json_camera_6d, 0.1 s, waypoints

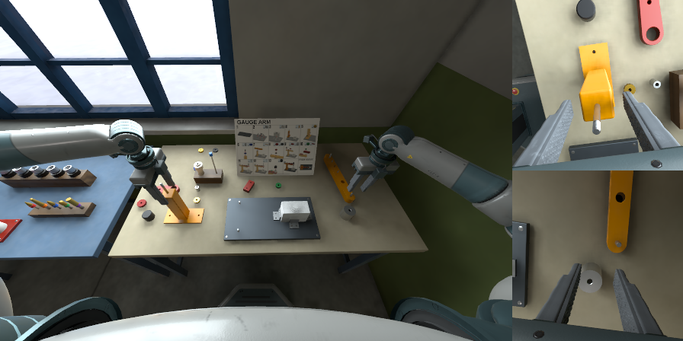R 420 74 712, 0 64 77, 100 -2 1, 46. L -329 82 635, 0 65 76, -1 -76 64, 70. Base. Head 0 50. Camera 735, 0 -64 -77
{"right": {"position": [0.420, 0.074, 0.712], "rotation": [-0.018, -0.766, 0.643, 1.000, -0.016, 0.009], "gripper": 0.046}, "left": {"position": [-0.329, 0.082, 0.635], "rotation": [-1.000, 0.008, -0.013, -0.014, -0.764, 0.645], "gripper": 0.070}, "base": [0.000, 0.000, 0.000], "head": [0.001, 0.871]}

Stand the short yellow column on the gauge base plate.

{"right": {"position": [0.420, 0.074, 0.712], "rotation": [-0.027, -0.766, 0.643, 1.000, -0.022, 0.015], "gripper": 0.046}, "left": {"position": [-0.329, 0.097, 0.651], "rotation": [-1.000, 0.001, -0.007, -0.006, -0.767, 0.642], "gripper": 0.070}, "base": [0.000, 0.000, 0.000], "head": [0.000, 0.871]}
